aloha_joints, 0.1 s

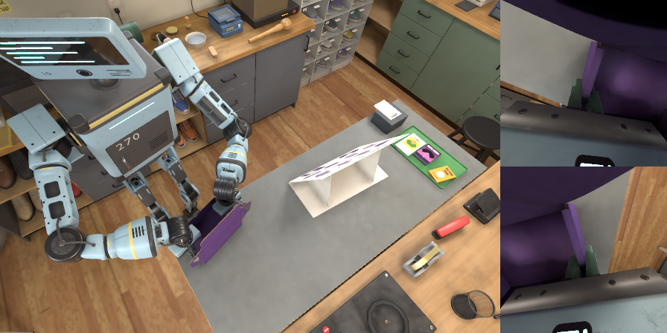R joints 86 27 -93 90 75 -80 60, 476 -123 29, 2 -1 -100, 8 -100 1, 8. L joints 60 17 -57 90 49 -103 60, 463 87 26, 1 0 -100, 8 -100 0, 9. Torso joints 502. Base. Camera 854 -182 1114, -38 38 -84, 70 71 1
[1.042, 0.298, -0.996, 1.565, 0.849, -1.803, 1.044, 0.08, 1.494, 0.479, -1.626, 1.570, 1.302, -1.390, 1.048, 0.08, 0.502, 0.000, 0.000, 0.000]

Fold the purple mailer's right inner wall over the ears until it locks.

[1.037, 0.297, -0.997, 1.544, 0.849, -1.786, 1.030, 0.00, 1.472, 0.461, -1.635, 1.534, 1.285, -1.369, 1.036, 0.00, 0.501, 0.000, 0.000, 0.000]
